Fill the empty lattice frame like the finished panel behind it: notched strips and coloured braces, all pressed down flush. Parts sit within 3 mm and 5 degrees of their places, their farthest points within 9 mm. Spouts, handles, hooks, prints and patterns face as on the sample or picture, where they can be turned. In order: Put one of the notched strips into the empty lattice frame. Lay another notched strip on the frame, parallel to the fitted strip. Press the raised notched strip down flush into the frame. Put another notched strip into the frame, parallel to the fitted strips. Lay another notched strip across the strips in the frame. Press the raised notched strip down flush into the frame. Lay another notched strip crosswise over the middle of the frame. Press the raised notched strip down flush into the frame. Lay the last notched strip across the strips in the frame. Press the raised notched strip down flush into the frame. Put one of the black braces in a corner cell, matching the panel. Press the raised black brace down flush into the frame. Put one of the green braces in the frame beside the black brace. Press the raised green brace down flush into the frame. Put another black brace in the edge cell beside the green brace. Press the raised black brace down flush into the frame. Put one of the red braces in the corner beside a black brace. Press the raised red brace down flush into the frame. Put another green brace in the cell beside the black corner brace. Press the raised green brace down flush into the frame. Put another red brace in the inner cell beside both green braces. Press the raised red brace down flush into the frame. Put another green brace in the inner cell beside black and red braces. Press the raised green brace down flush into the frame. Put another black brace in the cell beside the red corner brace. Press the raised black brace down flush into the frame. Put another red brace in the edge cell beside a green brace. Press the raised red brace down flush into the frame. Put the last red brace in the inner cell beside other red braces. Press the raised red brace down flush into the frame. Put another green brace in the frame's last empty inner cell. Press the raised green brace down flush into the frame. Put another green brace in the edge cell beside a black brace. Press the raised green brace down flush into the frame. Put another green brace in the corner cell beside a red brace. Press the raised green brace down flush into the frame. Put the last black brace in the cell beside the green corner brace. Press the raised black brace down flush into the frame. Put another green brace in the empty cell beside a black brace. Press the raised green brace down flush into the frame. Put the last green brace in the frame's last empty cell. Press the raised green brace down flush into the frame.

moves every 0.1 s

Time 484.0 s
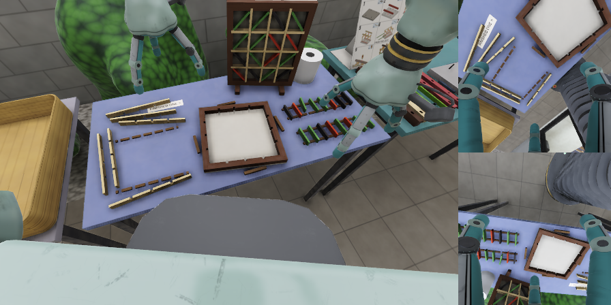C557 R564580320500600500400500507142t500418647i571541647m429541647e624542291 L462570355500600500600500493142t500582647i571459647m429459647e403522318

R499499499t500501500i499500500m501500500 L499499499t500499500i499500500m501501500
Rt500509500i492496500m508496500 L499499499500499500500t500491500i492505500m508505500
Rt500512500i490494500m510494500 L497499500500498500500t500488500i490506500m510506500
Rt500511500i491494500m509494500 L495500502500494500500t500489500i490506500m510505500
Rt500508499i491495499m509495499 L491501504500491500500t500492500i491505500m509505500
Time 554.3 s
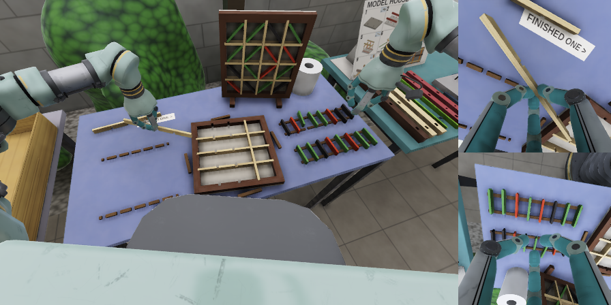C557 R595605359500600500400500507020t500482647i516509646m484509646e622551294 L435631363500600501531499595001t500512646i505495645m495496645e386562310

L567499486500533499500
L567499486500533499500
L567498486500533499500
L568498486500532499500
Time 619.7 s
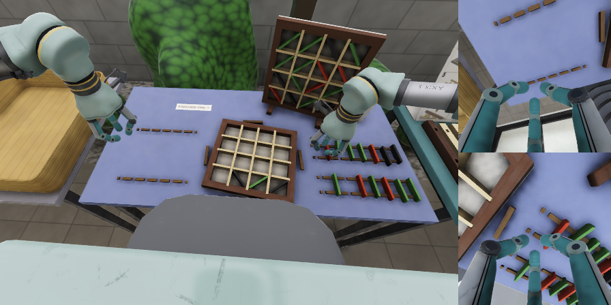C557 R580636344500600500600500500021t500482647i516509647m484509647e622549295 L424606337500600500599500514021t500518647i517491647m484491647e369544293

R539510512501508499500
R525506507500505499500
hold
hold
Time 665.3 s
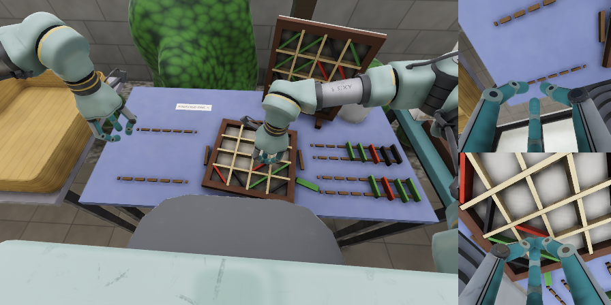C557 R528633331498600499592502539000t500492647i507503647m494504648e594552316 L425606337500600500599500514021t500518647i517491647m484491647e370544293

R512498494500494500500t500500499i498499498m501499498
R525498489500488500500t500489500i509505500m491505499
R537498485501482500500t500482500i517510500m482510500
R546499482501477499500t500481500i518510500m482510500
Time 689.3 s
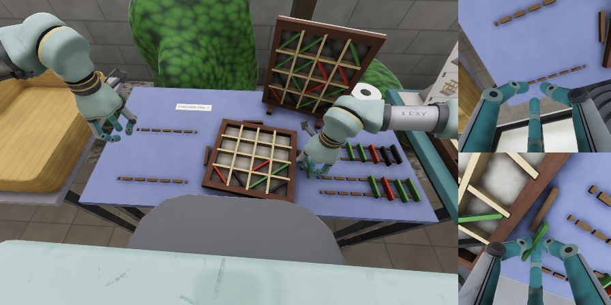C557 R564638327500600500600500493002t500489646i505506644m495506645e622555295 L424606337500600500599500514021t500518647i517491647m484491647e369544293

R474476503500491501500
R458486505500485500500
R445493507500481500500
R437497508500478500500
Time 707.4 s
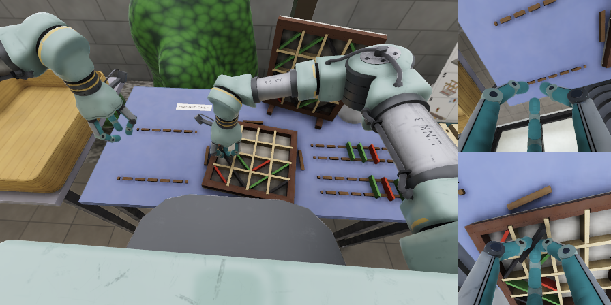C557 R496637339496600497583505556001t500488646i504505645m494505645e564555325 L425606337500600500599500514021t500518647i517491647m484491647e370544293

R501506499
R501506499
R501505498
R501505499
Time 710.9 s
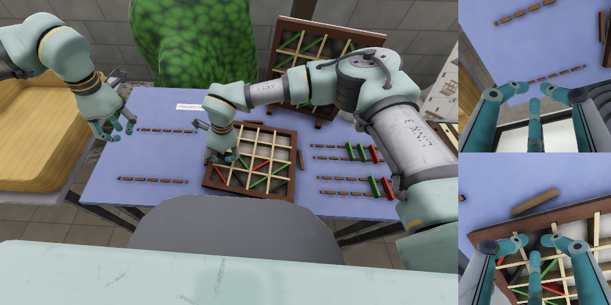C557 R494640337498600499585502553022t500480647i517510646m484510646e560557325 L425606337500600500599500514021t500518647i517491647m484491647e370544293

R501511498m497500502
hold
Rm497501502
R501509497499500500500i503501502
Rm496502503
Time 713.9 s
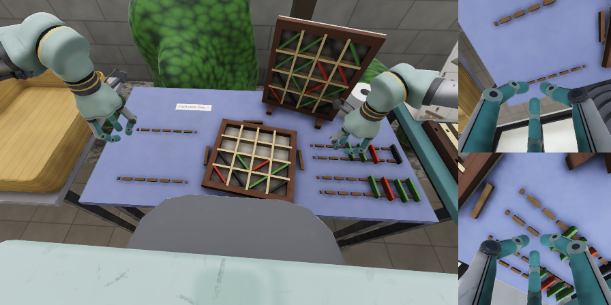C557 R595632343499600500600501509021t500482647i516509646m484509646e628547287 L424606337500600500599500514021t500518647i517491647m484491647e369544293

R574505503500509499500
R573509503500510499500
R570512503501509499500
R560512502501508499500
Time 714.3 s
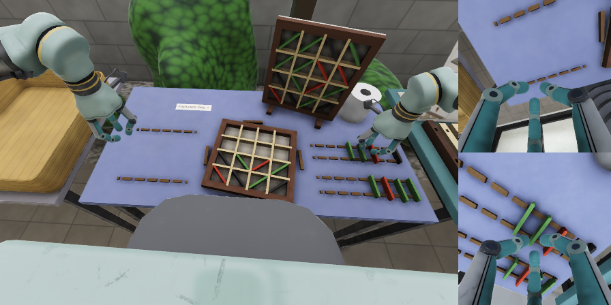C557 R619635344499600500600501499021t500482647i516509646m484509646e632549280 L424606337500600500599500514021t500518647i517491647m484491647e369544293

R545509501501506499500
R529505500
hold
R505500500500501500500
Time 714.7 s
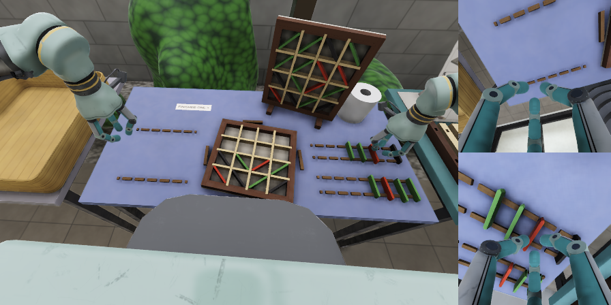C557 R628638345500600500600500494021t500482647i516509646m484509646e633551279 L424606337500600500599500514021t500518647i517491647m484491647e369544293

hold
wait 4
R499498499
R498498499
hold
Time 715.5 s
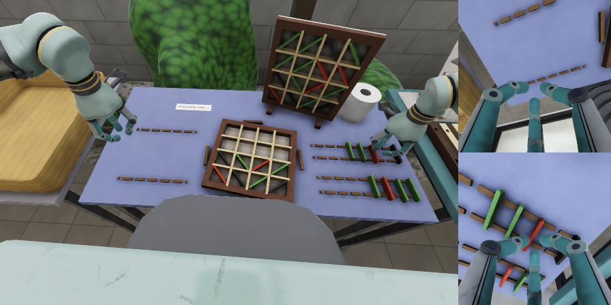C557 R628638345500600500600500494021t500482647i516509646m484509646e633551279 L424606337500600500599500514021t500518647i517491647m484491647e369544293

hold
hold
R499503499
R499508498
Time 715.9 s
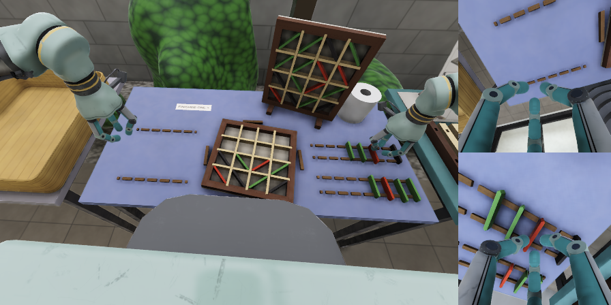C557 R628638345500600500600500494021t500482647i516509646m484509646e633551279 L424606337500600500599500514021t500518647i517491647m484491647e369544293

R499513498
R500515498500500499500
R500513499
R500510499
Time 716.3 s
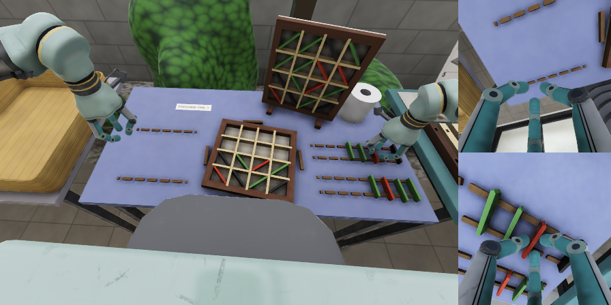C557 R628643345500600500600500494021t500482647i516509646m484509646e632554280 L424606337500600500599500514021t500518647i517491647m484491647e369544293

R499505499
hold
hold
Rt500504500i496498500m503498500
Rt500505500m504498500
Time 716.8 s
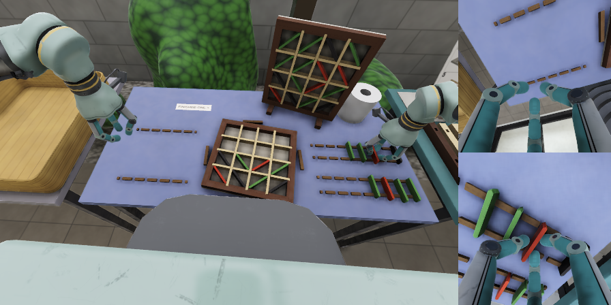C557 R628644345501600500600499494019t500483647i516509647m484509646e632554281 L424606337500600500599500514021t500518647i517491647m484491647e369544293

Rt500505500i496498500m504498500
Rt500505500i495498500m504498500
Rt500500499i495497500m504497500
Rt500499500i500500499m504497500
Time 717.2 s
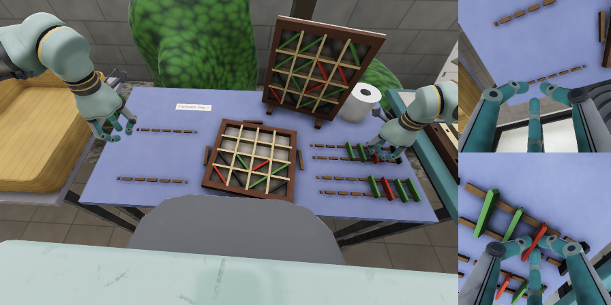C557 R628644345501600500600499494011t500487647i511507647m488507647e632554281 L424606337500600500599500514021t500518647i517491647m484491647e369544293

Ri501500499m505496499
Rm503498500
Rt500511494i486492493m512493492
Rt500522488i474485483m522487483
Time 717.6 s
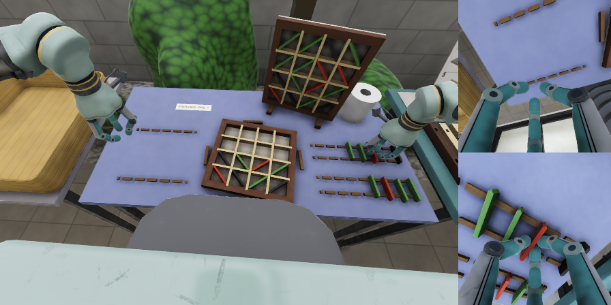C557 R628644345501600500600499494007t500486647i510506646m493505647e632554281 L424606337500600500599500514021t500518647i517491647m484491647e369544293

Rt500528482i469481474m528482473
Rt500526483m527483474
hold
Rt500525484
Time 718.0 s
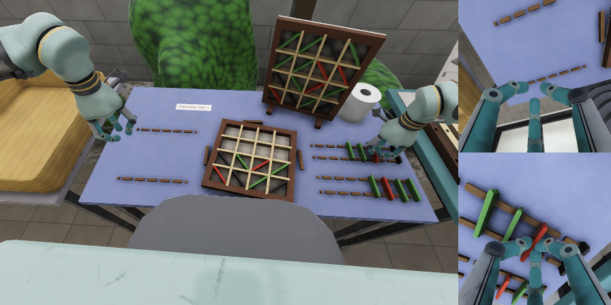C557 R628644345501600500600499494001t500488646i505505644m495505645e632554281 L424606337500600500599500514021t500518647i517491647m484491647e369544293

Ri473482476
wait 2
R500492499
R499485499
R498474499
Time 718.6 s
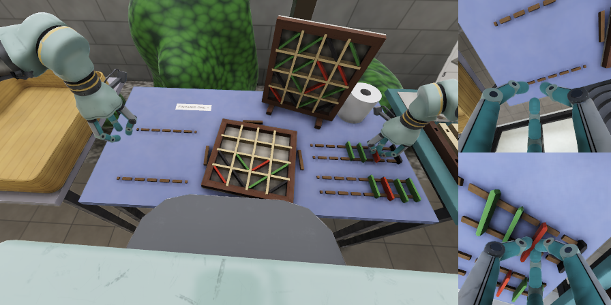C557 R628642345501600500600499494001t500488646i505505644m495505645e632554280 L424606337500600500599500514021t500518647i517491647m484491647e369544293

R495468498500499500500
R485469499500497500500
R471476498500493500500
R452486498500489500500
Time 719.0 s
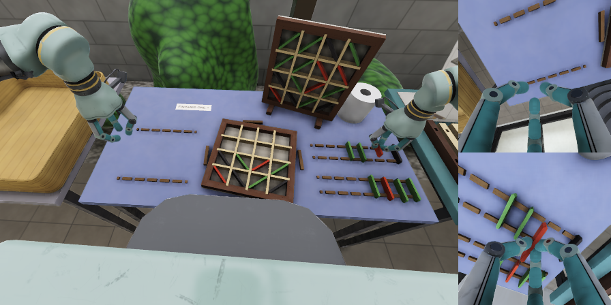C557 R622633345501600500600499498001t500488646i505505644m495505645e633549279 L424606337500600500599500514021t500518647i517491647m484491647e369544293

R438492498500486501500
R429496498499485501500
R426498498499484501500
R425498497500484500500
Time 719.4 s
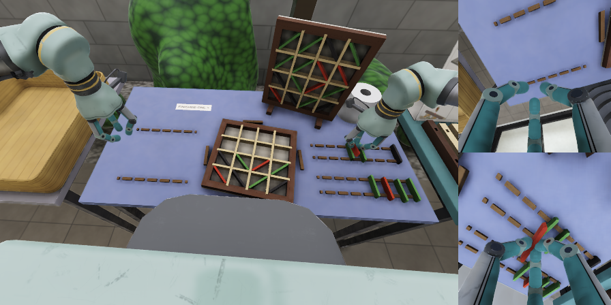C557 R600632344500600500599500515001t500488646i505505644m495505645e630548284 L424606337500600500599500514021t500518647i517491647m484491647e369544293

R425499497500483501500e475497534
R426499497500483501500
R426499497500483501500
R426501497500484501500
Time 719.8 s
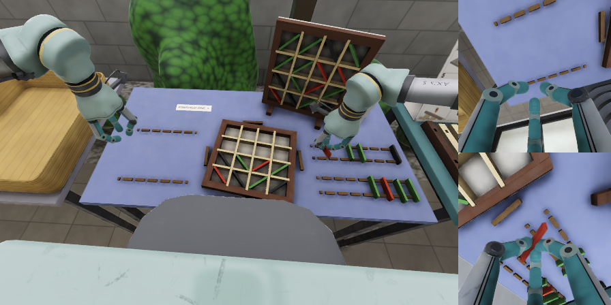C557 R576633344500600500594500534001t500488646i505505644m495505645e622547294 L424607337500600500599500514021t500518647i517491647m484491647e369544293

R426503497500484501500
R428505497500484501500
R433506497500485500500
R447505497500488500500
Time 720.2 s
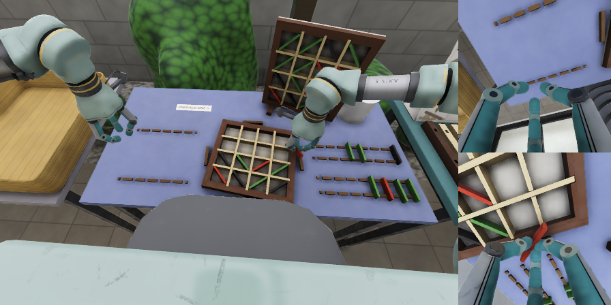C557 R553635343500600500587501550001t500488646i505505644m495505645e610549306 L424607337500600500599500514021t500518647i517491647m484491647e370544293

R462504498500492500500
R479502498500496501500
hold
hold
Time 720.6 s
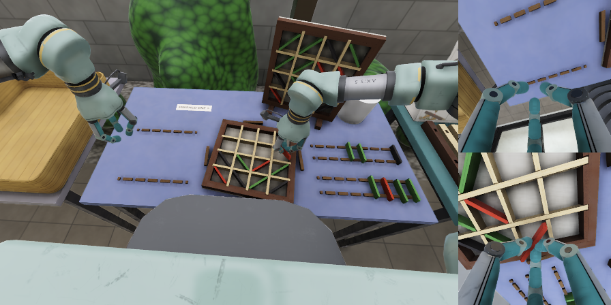C557 R545636343499600499584501554001t500488646i505505644m495505645e603550311 L425607337500600500599500514021t500518647i517491647m484491647e370544293

hold
hold
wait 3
R502499499
hold
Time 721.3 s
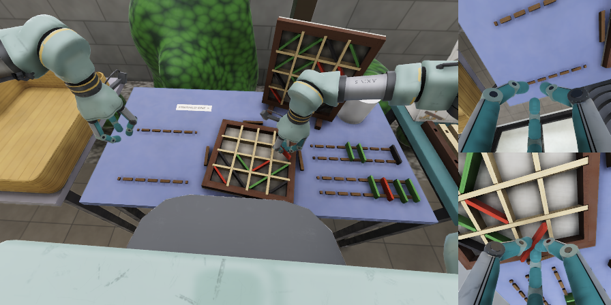C557 R545636343499600499584501554001t500488646i505505644m495505645e603550311 L424607337500600500599500514021t500518647i517491647m484491647e370544293

R502499499
hold
hold
R501502499
R501506500
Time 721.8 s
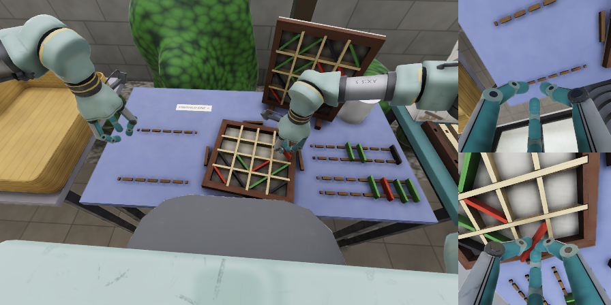C557 R546636343499600499584501554001t500488646i505505644m495505645e603550311 L424607337500600500599500514021t500518647i517491647m484491647e370544293

R501508500
R501508500500499501500
R501506499
R501506499
